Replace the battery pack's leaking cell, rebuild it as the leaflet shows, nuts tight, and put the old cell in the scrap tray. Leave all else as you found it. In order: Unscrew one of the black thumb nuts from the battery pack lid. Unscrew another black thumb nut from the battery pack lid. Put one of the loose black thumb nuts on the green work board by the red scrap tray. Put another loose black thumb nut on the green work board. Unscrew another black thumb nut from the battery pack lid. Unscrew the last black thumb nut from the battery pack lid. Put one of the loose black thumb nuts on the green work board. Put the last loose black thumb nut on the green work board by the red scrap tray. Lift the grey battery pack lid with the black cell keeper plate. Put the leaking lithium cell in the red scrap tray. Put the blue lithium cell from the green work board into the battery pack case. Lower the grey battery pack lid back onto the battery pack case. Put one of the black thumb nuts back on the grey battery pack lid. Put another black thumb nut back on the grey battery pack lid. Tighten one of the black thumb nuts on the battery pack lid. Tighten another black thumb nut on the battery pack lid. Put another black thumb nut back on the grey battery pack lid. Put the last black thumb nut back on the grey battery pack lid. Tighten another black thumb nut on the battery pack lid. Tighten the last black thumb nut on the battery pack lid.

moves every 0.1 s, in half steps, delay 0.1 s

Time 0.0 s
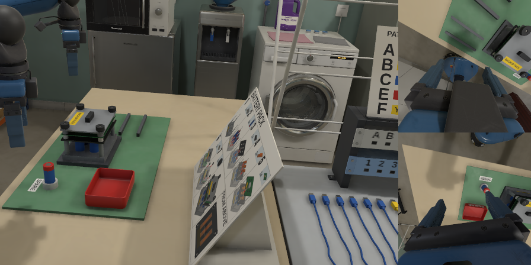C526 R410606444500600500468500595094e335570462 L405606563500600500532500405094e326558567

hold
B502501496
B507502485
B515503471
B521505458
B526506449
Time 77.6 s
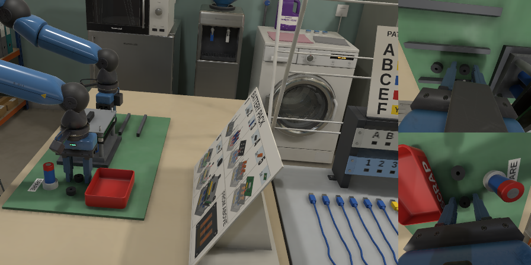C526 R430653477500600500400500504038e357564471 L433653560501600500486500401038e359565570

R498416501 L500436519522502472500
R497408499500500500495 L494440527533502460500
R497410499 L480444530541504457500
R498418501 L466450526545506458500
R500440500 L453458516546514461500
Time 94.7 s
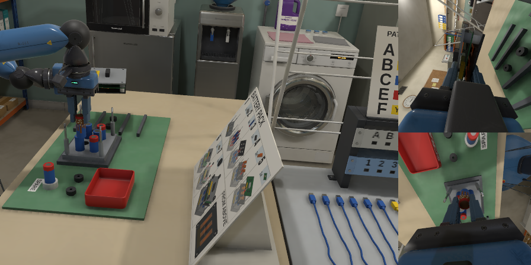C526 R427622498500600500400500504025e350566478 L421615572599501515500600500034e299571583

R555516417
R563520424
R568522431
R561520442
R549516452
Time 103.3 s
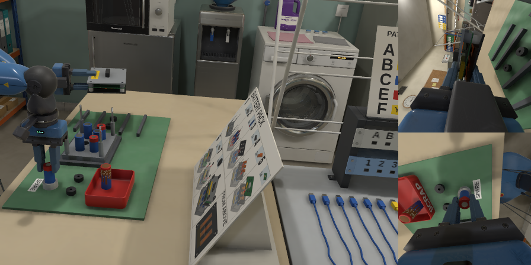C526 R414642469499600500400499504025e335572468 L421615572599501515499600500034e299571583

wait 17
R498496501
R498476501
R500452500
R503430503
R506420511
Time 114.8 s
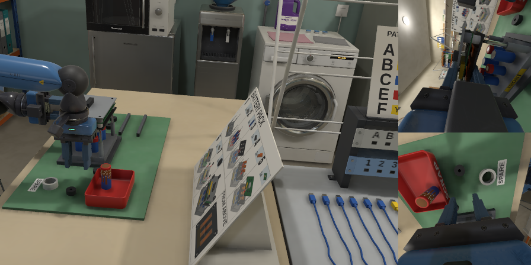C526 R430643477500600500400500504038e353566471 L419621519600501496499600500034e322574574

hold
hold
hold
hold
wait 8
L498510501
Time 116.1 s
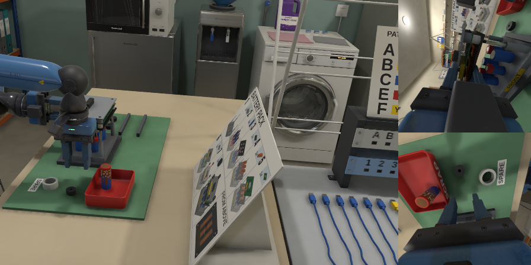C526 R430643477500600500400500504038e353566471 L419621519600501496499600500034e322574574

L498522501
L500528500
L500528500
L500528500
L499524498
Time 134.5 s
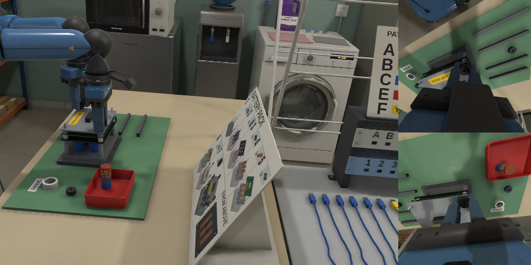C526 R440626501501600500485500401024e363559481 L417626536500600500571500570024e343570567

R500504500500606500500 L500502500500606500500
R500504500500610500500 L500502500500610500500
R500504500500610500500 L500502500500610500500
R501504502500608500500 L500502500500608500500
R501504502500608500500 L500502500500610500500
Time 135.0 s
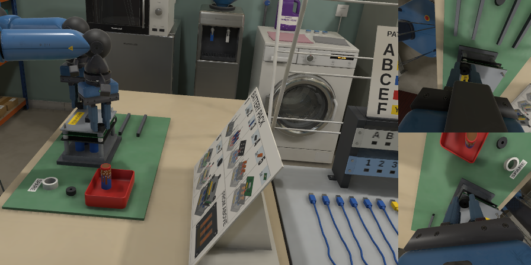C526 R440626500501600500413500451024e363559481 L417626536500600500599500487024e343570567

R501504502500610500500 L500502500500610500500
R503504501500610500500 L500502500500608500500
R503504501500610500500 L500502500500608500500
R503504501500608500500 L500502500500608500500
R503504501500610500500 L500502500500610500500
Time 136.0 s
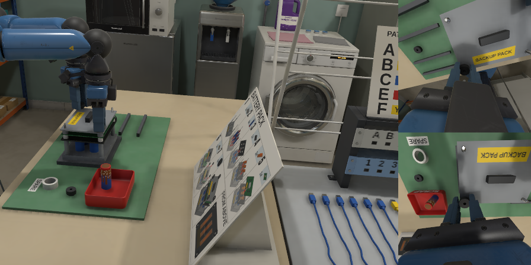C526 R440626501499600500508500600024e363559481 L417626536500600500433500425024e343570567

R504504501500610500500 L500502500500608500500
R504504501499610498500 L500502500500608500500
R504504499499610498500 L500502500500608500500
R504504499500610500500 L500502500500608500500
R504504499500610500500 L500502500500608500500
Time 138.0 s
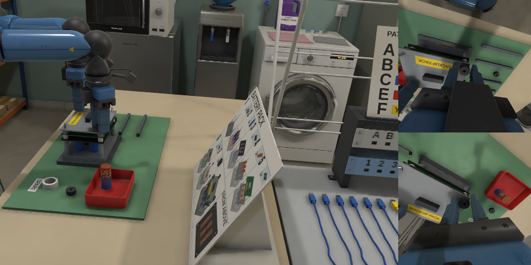C526 R440626501500600501575500434031e363559481 L417626536500600500479500598031e343570567

R500500500500392500500 L500500500500392500500
R500500500500392500500 L500500500500392500500
R500498500500392500500 L500500500500392500500
R500498500500392500500 L500500500500392500500
R500500500500392500500 L498500501500392500500
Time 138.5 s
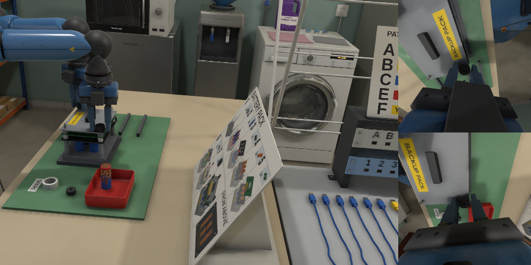C526 R440626501499600500595500531031e363559481 L417626536500600500405500532031e343570567

R498500501500392500500 L498498501501392502500
R498498501500392500500 L500498500501392502500
R500500500500392500500 L500500500500392500500
R500500500500392500500 L500500500500392500500
R500498500500392500500 L500500500500392500500
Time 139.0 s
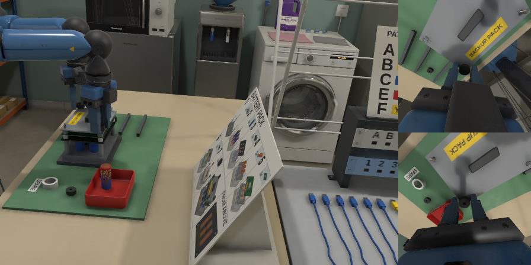C526 R440627501500600500533500594031e363559481 L417626536500600500417500444031e343570567

R498498501500392500500 L500498500500392500500
R498500501500392500500 L499498498500392500500
R500500500500392500500 L499500498500392500500
R500500500500392500500 L500500500500392500500
R500500500500392500500 L500500500500392500500
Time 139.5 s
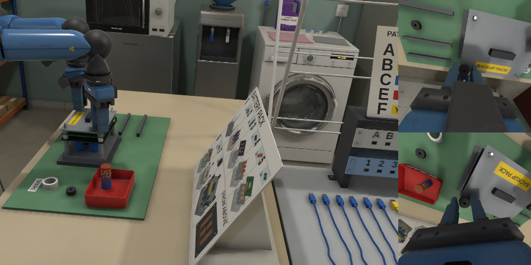C526 R440626501500600500436500577031e363559481 L417626536500600500505500400031e343570567

R500500500500392500500 L500498500500392500500
R500498500500392500500 L500498500500392500500
R500498500500392500500 L500498500500392500500
R497500499500392500500 L498500501500392500500
R497500499500392500500 L498500501500392500500
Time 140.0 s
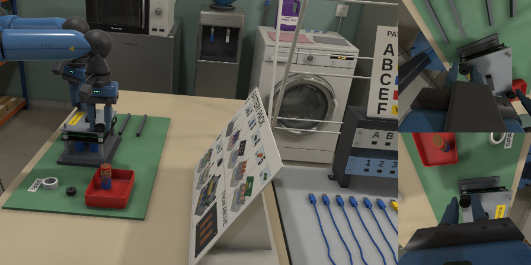C526 R440626501500600500401500484031e363559481 L417626536500600500588500453031e343570567

R500500500500392500500 L500500500500392500500
R500498500499392498500 L500498500500392500500
R500498500499392498500 L500498500500392500500
R498500501500392500500 L500500500500392500500
R500500500500400500500 L500500500500400500500
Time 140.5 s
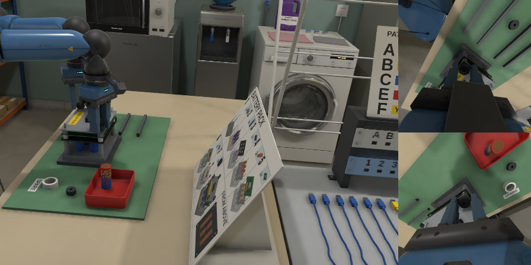C526 R440626501500600500472500404031e363560481 L417626536499600500580501560031e343570567

R500500500500438500500 L500500500500438500500
hold
hold
R500498500500500500469 L500498500502500499469
hold
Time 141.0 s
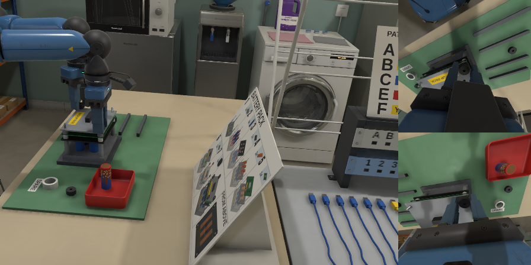C526 R440626501500600500499500400031e363560481 L417626536500600500561500580031e343570567

hold
hold
hold
hold
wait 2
R500500500500546500500 L500500500500546500500
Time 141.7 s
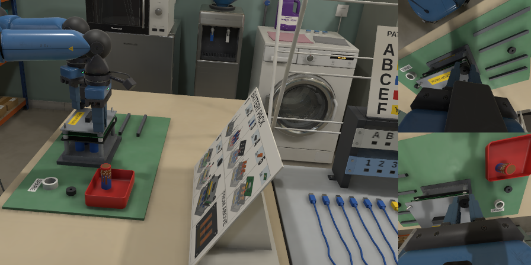C526 R440626501500600500499500400023e363560481 L417626536500600500560500580023e343570567

R500500500500592500500 L500500500500592500500
R500500500500606500500 L500500500500606500500
R500500500500606500500 L500500500498608501500
R500500500500608500500 L500500500498608501500
R500500500500608500500 L500500500500608500500
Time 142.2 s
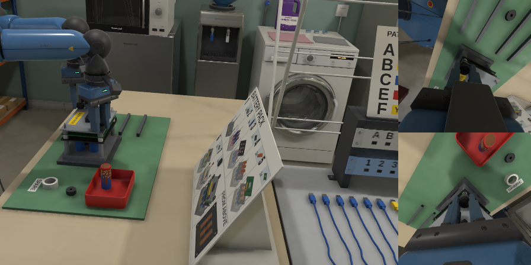C526 R440626501500600500431500427023e363559481 L417626536500600500599500517023e343570567

R500500500500608500500 L500500500500608500500
R500500500500608500500 L500500500500608500500
R500500500500608500500 L500500500500608500500
R500500500500610500500 L500500500500608500500
R500500500500608500500 L500500500500608500500
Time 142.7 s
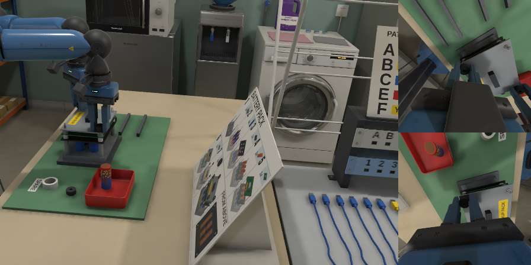C526 R440626501500600499405500531023e363559481 L417626536500600500557500418023e343570567

R500500500500608500500 L500500500500608500500
R500500500500608500500 L500500500500608500500
R500500500500608500500 L500500500500608500500
R500500500500608500500 L500500500500608500500
R500500500500608500500 L500500500500608500500
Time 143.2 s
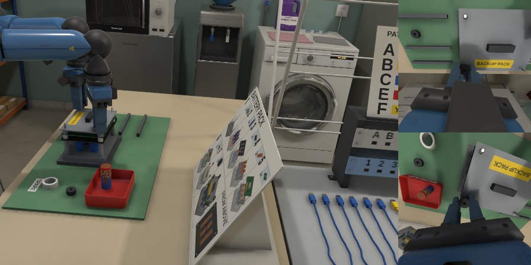C526 R440626501499600500478500597023e363559481 L417626536500600500460500409023e343570567

R500500500500608500500 L500500500500608500500
R500500500500608500500 L500500500500608500500
R500500500500608500500 L500500500500608500500
R500500500500608500500 L500500500500608500500
R500500500500608500500 L500500500500608500500
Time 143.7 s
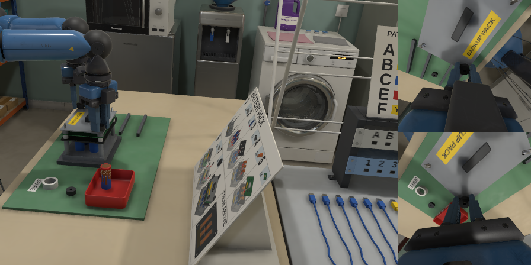C526 R440626501500600500564500577023e363559481 L417626536500600500403500477023e343570567

R500500500500608500500 L500500500500608500500
R500500500500608500500 L500500500500608500500
R500500500500608500500 L500500500500608500500
R500500500500608500500 L500500500500608500500
R500500500500608500500 L500500500500608500500
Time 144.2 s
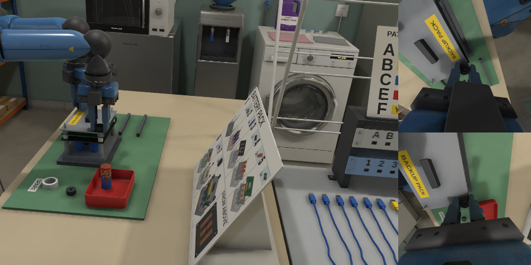C526 R440626501500600500597500474023e363559481 L417626536500600500438500578023e343570567

R500500500500608500500 L500500500500608500500
R500500500500602500510 L500500500500602500510
R500500500500562500508 L500500500500564500508
R500500500500522500500
hold
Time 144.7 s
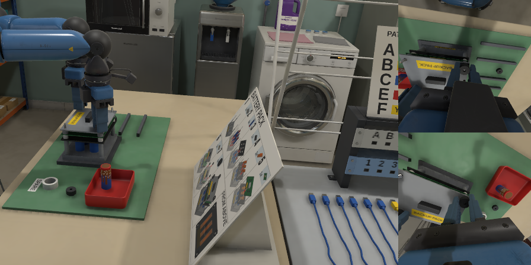C526 R440626501500600500550500413032e363559481 L417626536500600500513500599023e343570567

hold
hold
R500498500500492500500 L498500501500492500500
R498498501500454500500 L498498501500454500500
R498500501500412500500 L500498500500414500500
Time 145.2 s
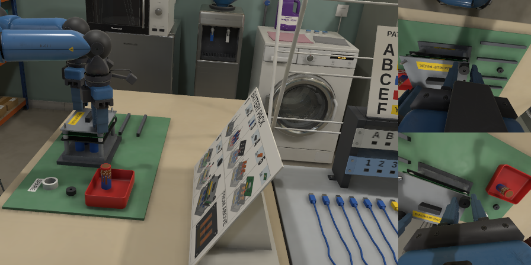C526 R440626501500600500551500414031e363559481 L417626536500600500510500599031e343570567

R500500500500394500500 L500500500500396500500
R500500500500392500500 L500500500500392500500
R500500500500392500500 L500500500500392500500
R497500499500392500500 L499500498500394500500
R500498500500392500500 L499500498500392500500
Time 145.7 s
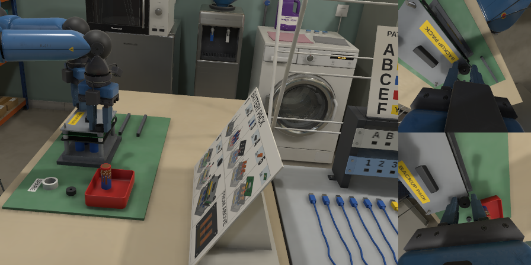C526 R440627501500600500600500490031e363559481 L417626536500600500426500567031e343570567

R500500500500392500500 L498498501500392500500
R500500500500394500500 L498498501500392500500
R498500501500394500500 L500500500500392500500
R500498500500392500500 L500500500500392500500
R500498500500392500500 L500500500500392500500
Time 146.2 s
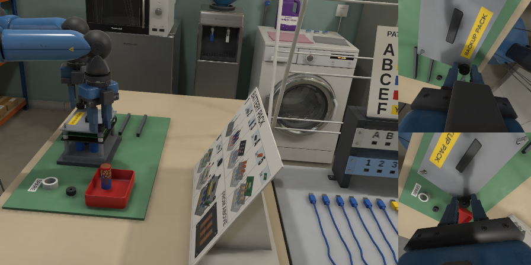C526 R440626501500600500552500586031e363559481 L417626536500600500407500462031e343570567

R499500498500392500500 L500500500500392500500
R499500498500392500500 L500500500500392500500
R500500500500392500500 L500498500500392500500
R500498500500392500500 L500498500498392501500
R500498500500392500500 L500500500498392501500
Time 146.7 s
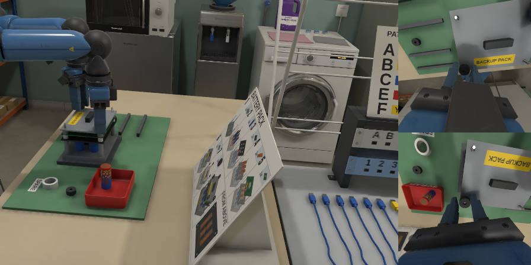C526 R440626501500600500453500588031e363559481 L417626536500600500485500401031e343570567

R500500500500392500500 L498500501500392500500
R498500501500392500500 L500500500500392500500
R498500501499392498500 L500500500500392500500
R500500500499392498500 L500498500500392500500
R500500500500392500500 L498498501500394500500
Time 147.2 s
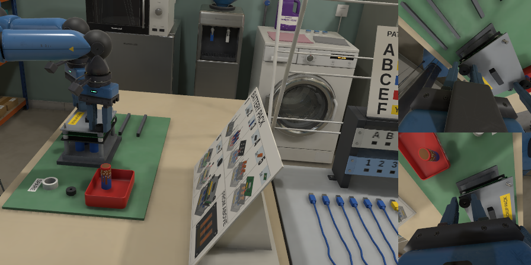C526 R440627501500600500400500505031e363560481 L417626536500600500577500436031e343570567

R500498500500392500500 L500500500500394500500
R500498500500392500500 L500500500500392500500
R500500500500392500500 L500498500500392500500
R500500500500392500500 L500498500500392500500
R500500500500394500500 L500500500500392500500
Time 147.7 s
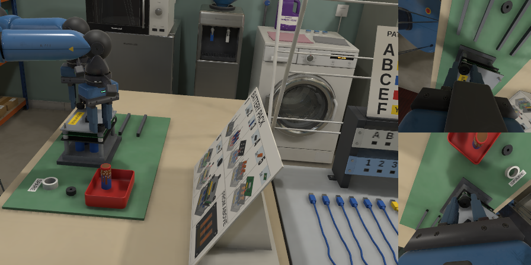C526 R440626501500600500444500417031e363559481 L417626536500600500595500533031e343570567

R500498500499400498500 L499500498500400500500
R500498500499438498500 L499500498500438500500
R498500501500478500500 L500500500499478498500
hold
R500500500500500500469 L498498501500500500469
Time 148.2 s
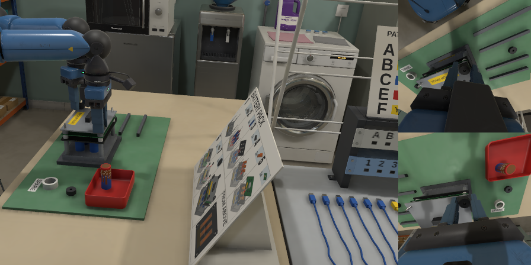C526 R440626501501600500499500400031e363560481 L417626536500600500561500580031e343570567

hold
hold
L500500500
hold
hold
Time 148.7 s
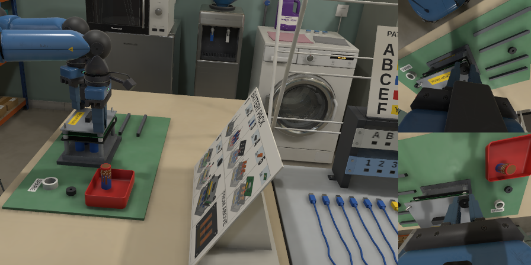C526 R440626501501600500499500400023e363560481 L417626536500600500560500580023e343570567

R500498500500546500500 L500500500500546500500
R500498500500592500500 L500500500500592500500
R500498500500606500500 L500500500500606500500
R500498500500608500500 L500500500500608500500
R500498500500608500500 L500500500500608500500
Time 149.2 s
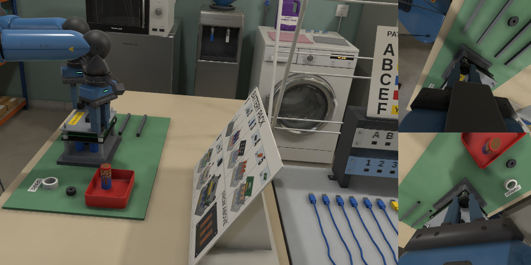C526 R440627501500600499431500427023e363559481 L417626536500600500599500517023e343570567

R500498500500608500500 L500500500500608500500
R500498500500608500500 L500500500500608500500
R500498500500608500500 L500500500500608500500
R500498500500608500500 L500500500500608500500
R500498500500608500500 L500500500500608500500
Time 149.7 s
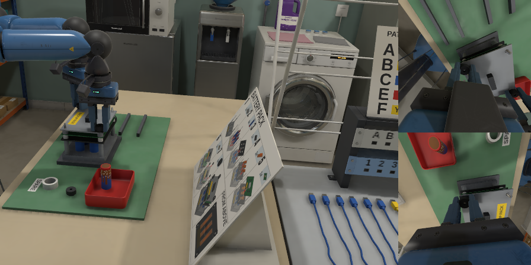C526 R440627501500600499402500521023e363559481 L417626536500600500565500424023e343570567

R500498500500608500500 L500500500500608500500
R500498500500608500500 L500500500500608500500
R500498500500608500500 L500500500500608500500
R500498500500610500500 L500500500500608500500
R500498500500608500500 L500500500500608500500
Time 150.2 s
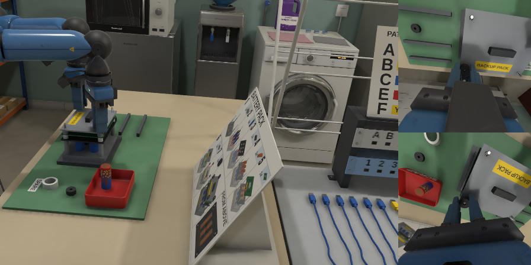C526 R440627501499600500458500591023e363559481 L417626536500600500479500402023e343570567

R500498500500608500500 L500500500500608500500
R500498500500608500500 L500500500500608500500
R500498500500608500500 L500500500500608500500
R500498500500608500500 L500500500500608500500
R500498500500608500500 L500500500500608500500
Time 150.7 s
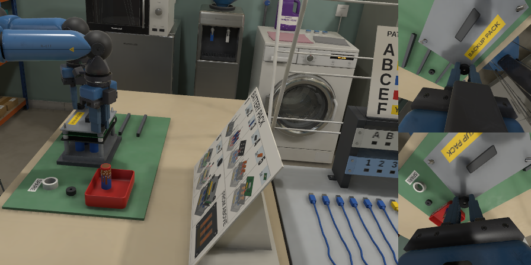C526 R440627501499600500556500583023e363559481 L417626536500600500405500467023e343570567

R500498500500608500500 L500500500500608500500
R500498500500608500500 L500500500500608500500
R500498500500608500500 L500500500500608500500
R500498500500608500500 L500500500500610500500
R500498500500608500500 L500500500500608500500
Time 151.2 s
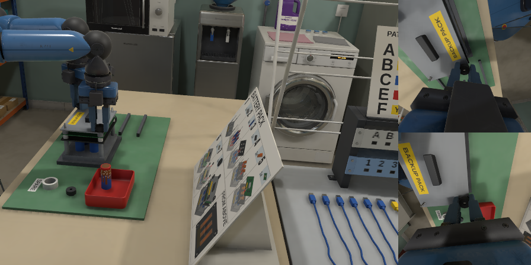C526 R440627501500600501600500494023e363559481 L417626536500600500423500564023e343570567

R500498500500608500500 L500500500501608502500
R500498500500608500500 L500500500501608502500
R500498500500602500510 L500500500500600500510
R500498500500564500509 L500500500500562500508
L500500500500522500500
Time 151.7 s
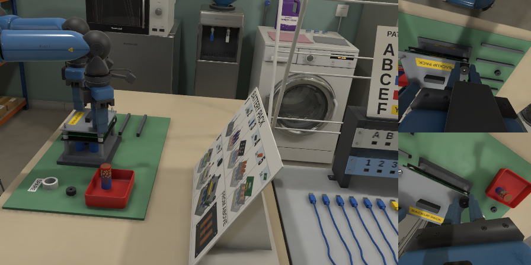C526 R440627501501600501550500413031e363560480 L417626536500600500511500599022e343570567

hold
hold
hold
R498500501500492500500 L500500500500492500500
R498500501500454500500 L500500500500454500500
